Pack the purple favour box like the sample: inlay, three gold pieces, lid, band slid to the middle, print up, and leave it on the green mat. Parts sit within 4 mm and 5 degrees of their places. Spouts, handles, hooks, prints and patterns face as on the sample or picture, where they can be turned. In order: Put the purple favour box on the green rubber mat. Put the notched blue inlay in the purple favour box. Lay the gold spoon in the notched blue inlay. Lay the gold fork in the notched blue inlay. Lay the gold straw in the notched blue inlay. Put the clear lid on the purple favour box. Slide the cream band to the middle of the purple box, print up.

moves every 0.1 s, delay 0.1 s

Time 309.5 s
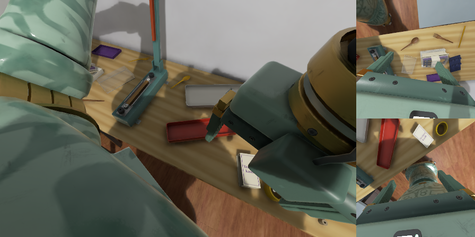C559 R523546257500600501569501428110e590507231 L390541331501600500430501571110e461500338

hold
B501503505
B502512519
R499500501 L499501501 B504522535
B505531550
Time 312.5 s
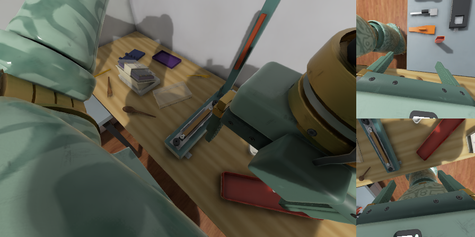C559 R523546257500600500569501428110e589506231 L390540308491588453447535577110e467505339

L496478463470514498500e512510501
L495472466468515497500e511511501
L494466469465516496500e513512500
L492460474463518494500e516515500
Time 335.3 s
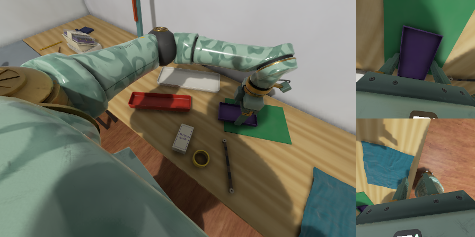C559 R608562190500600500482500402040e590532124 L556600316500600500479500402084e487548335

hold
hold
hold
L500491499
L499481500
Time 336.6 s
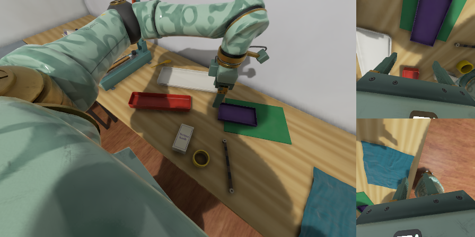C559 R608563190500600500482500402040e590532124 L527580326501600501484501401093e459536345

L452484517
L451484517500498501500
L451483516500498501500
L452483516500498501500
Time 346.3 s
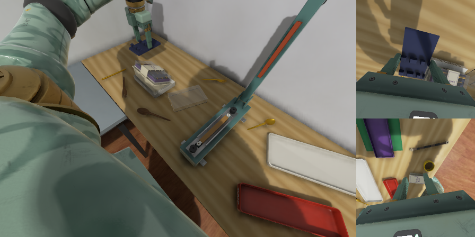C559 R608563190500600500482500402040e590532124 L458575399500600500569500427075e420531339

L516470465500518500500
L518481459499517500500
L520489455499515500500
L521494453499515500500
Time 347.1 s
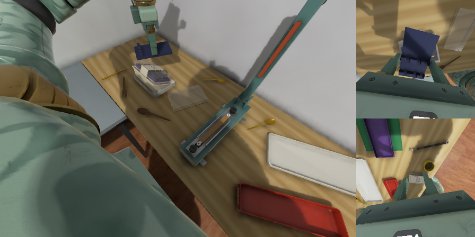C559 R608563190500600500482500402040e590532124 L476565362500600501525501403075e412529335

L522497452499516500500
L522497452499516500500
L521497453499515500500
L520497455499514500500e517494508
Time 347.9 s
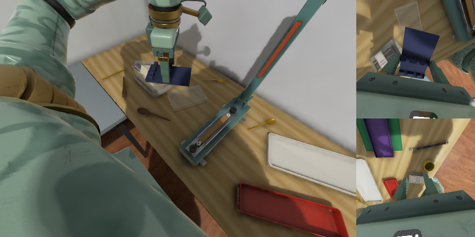C559 R608563190500600500482500402040e590532124 L492563327499600500485500401075e425527341

Le502501501
L500500499
hold
hold
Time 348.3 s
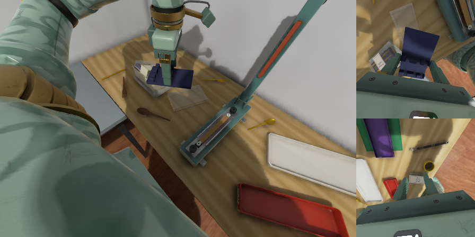C559 R608562190500600500482500402040e590532124 L493562326500600500485500401075e426527341

B500495497
B501486492
B503476487
B504466481
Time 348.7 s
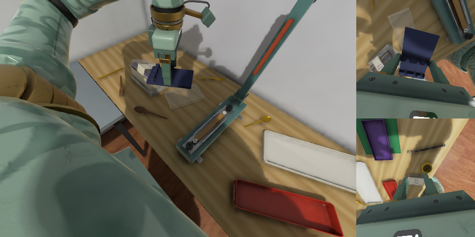C559 R608562190500600500482500402040e590532124 L493563326500600499485499401075e426527341

B504458477
B504451473
B504444469
B504439466
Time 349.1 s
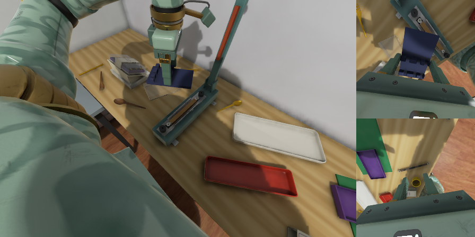C559 R608562190500600500482500402040e590532124 L493563326500600499485499401075e426527341

B504436465
B505434463
B505434463
B505435464
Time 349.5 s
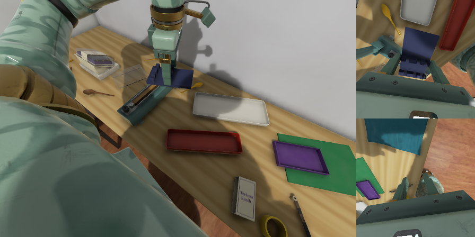C559 R608562190500600500482500402040e590532124 L493563326499600499485499401075e426527341

B504439466
B504443468
B504448471
B504455475
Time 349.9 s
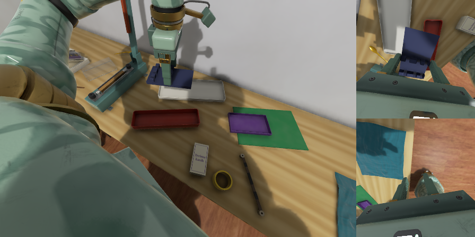C559 R608563190500600500482500402040e590532124 L493562326499600500485500401075e425527341

B503463479
B502472484
L498500501500500499500 B502481489
B501491495
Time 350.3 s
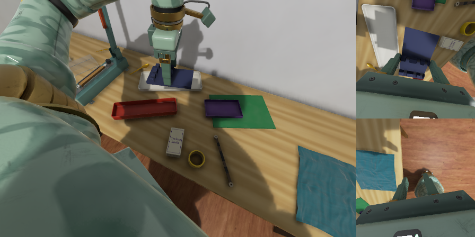C559 R608563190500600500482500402040e590532124 L493562326500600500485500401075e425527341

hold
hold
hold
hold
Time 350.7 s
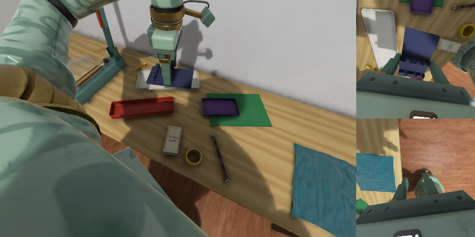C559 R608562190500600500482500402040e590532124 L493563326500600500485500401075e425527341

L508505499500499500500
L517511499500498500500
L528517498500497500500
L535522497500497500500
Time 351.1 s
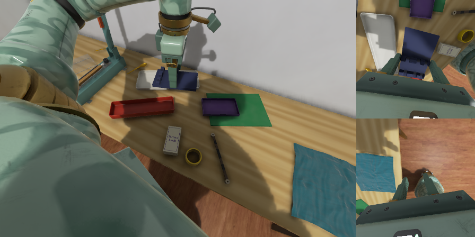C559 R608562190500600500482500402040e590532124 L500567326500600499488499401075e433529343

L540526497501497499500
L542527497501496499500
L542527497500496500500
L542527497500496499500
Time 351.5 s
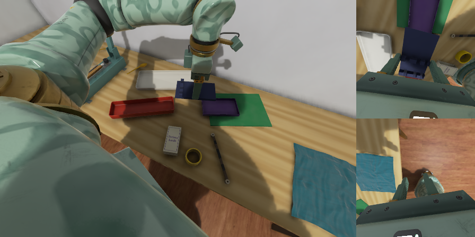C559 R608562190500600500482500402040e590532124 L519579325499600499493499400075e451535345

L540526497501496499500
L536525497501496499500
L527520497501497499500
L517513499500498499500
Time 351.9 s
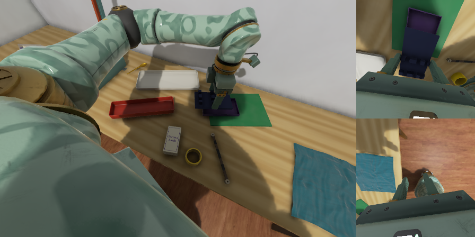C559 R608562190500600500482500402040e590532124 L534590324499600500499500400075e465541343

L508506500
hold
hold
hold
hold
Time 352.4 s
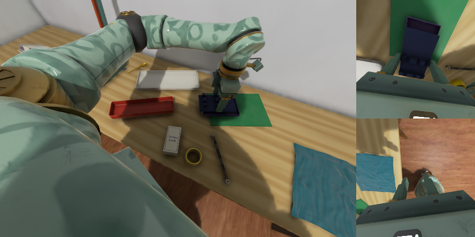C559 R608562190500600500482500402040e590532124 L536592324500600500500500400075e467542343

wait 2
L501500499
L503500499
L505500500
L505500500
L505501500
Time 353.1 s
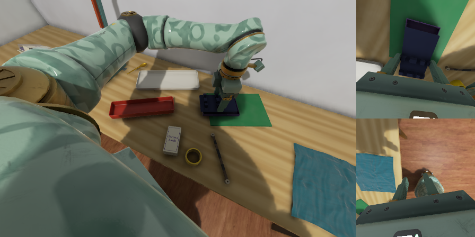C559 R608562190500600500482500402040e590532124 L538592324500600500500500400075e469542343

L505501500501501500500
L505501500
L505501500
L503502499
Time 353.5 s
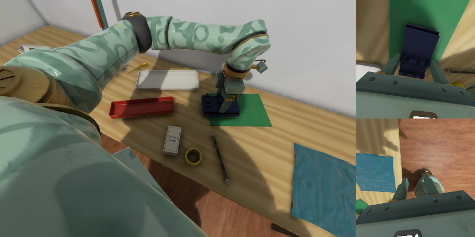C559 R608562190500600500482500402040e590532124 L540593325500600500499500400075e471543342

L501503499
L500504500
L499505500
L499505500
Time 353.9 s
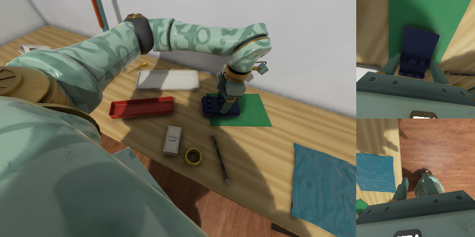C559 R608562190500600500482500402040e590532124 L541595325500600501499501400075e471544342

L500504500
L500504499
L499505499
L499505500
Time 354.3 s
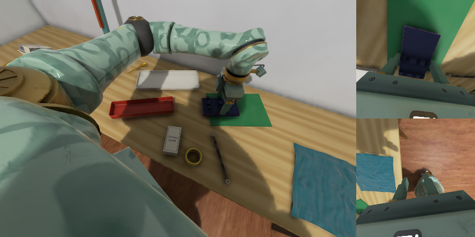C559 R608562190500600500482500402040e590532124 L541597324500600501499501400075e471545341

L500505500
L500500500
hold
hold
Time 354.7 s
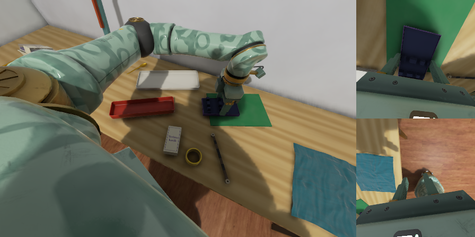C559 R608563190500600500482500402040e590532124 L541597325500600501499501400075e471545341

hold
hold
hold
L499500500500500500513
hold
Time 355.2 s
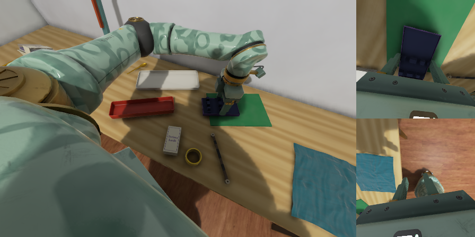C559 R608562190500600500482500402040e590532124 L541598325500600501499501400086e471545342

hold
hold
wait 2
L500488499
L498478500500499500460
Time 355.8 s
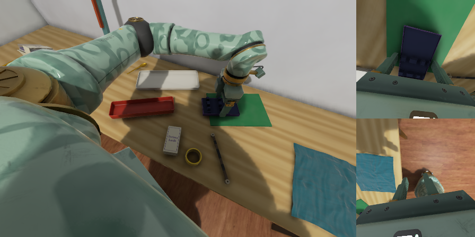C559 R608562190500600500482500402040e590532124 L541596324500600501499501400088e471544342

L489476506500496500460
L478480513500493500460
L466487520499492500476
L457496525499491500500
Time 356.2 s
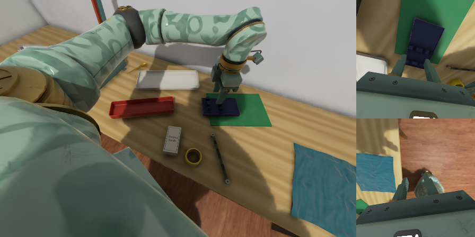C559 R608563190500600500482500402040e590532124 L532587330500600500508500400023e461539344

L453500527500490500500
L453500527500490500500
L454500526500491501500
L454501527500491501500
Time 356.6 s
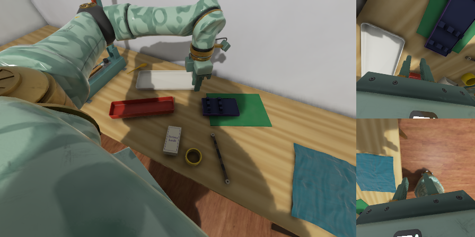C559 R608562190500600500482500402040e590532124 L511588342500600500523500403024e439538344

L454501527500491500500
L453500527500491500500
L453500526500491501500
L454500526500490501500
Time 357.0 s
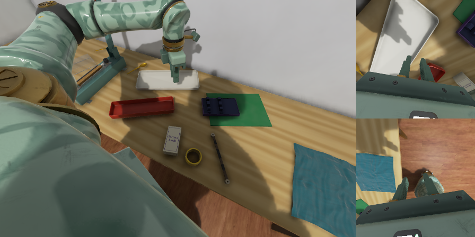C559 R608562190500600500482500402040e590532124 L490588353501600500536500407024e419536338

L454500526500490500500
L454500527500491500500
L454500527500491501500
L454501527500491501500
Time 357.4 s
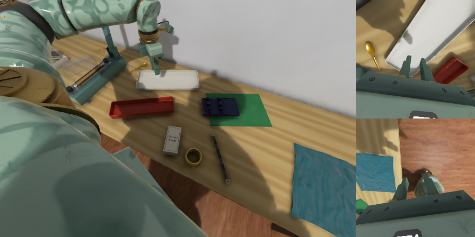C559 R608562190500600500482500402040e590532124 L469588365500600499550499413024e406533331

L454501526500492500500
L455501526501492500500
L457506525501491501500
L462511522500490501500
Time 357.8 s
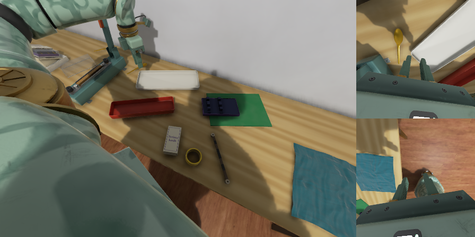C559 R608562190500600500482500402040e590532124 L449590377500600500561500420024e399531325

L473515515500492500500
L486515508501495500500
L494509503
hold
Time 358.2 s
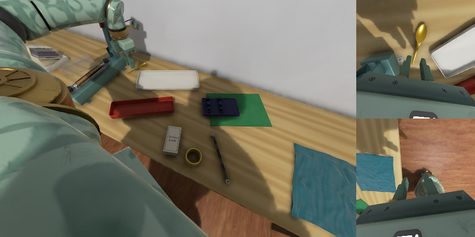C559 R608562190500600500482500402040e590532124 L441596381500600500567500426024e398531324

hold
hold
L500500500
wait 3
L500507499500501500496
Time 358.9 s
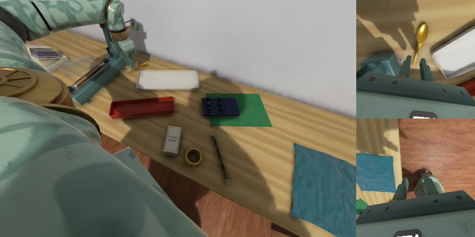C559 R608562190500600500482500402040e590532124 L441596381500600500567500426024e398531324

L500514499500502500500
L500515500500502500495
L500512500500501500495
L500506499500500500495
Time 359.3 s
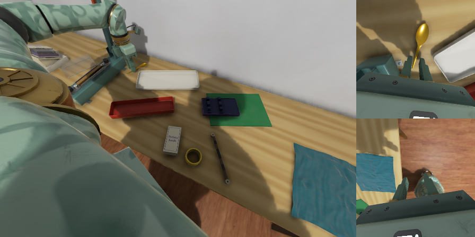C559 R608562190500600500482500402040e590532124 L441601381500600500565500424014e399532325

L499501499
hold
L500500500500500500496
L500500500
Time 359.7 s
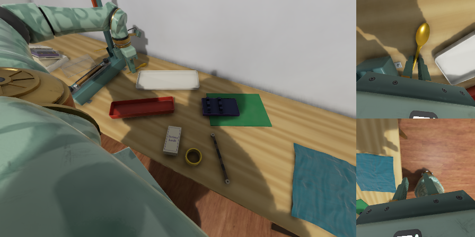C559 R608562190500600500482500402040e590532124 L441602381500600500565500424009e399532325

L500499500500500500497
hold
L500499500500500500497
hold
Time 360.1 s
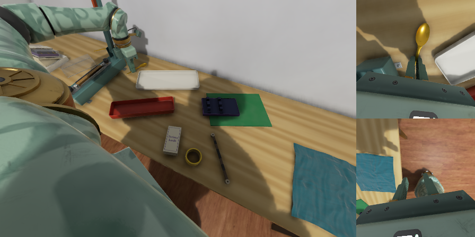C559 R608562190500600500482500402040e590532124 L441602381500600500565500424005e399532325

hold
L499500499500500500505
hold
hold
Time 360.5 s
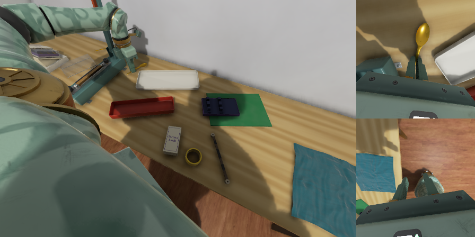C559 R608562190500600500482500402040e590532124 L441602381500600499565500424005e399532325

L500499500
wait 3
L500490500
L501479499500501500500
L508470495500504500500
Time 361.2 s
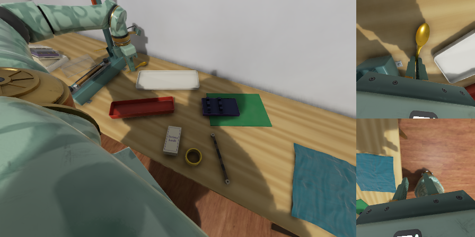C559 R608562190500600500482500402040e590532124 L441598381500600500565500424005e398532325

L517467490500507500500
L529476484500509500500
L538488478500510500500
L542495476500509500500
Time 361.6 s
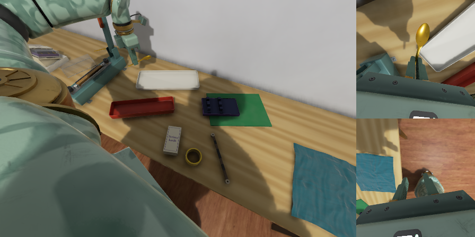C559 R608562190500600500482500402040e590532124 L453588374499600500555501416005e400531326

L543498475500508499500
L544499475500508499500
L544500474499509500500e523506516
L544500475499509500500e525504516
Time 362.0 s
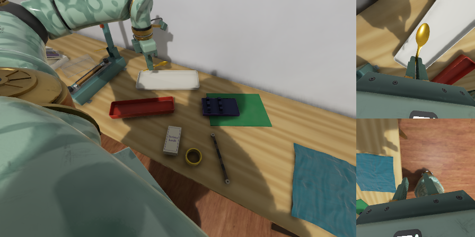C559 R608562190500600500482500402040e590532124 L473588363499600500543500410005e409534333

L543499475500509499500
L543499475500509499500
L543499475500509499500
L544499475500509500500
